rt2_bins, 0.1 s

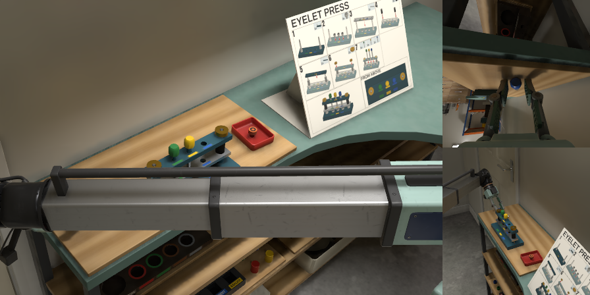R 734 509 35, 17 -67 -73, 97 25 0, 32. Camera 59 795 842, 53 -54 -66, -67 -74 7

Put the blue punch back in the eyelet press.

0 128 128 128 128 128 128 219
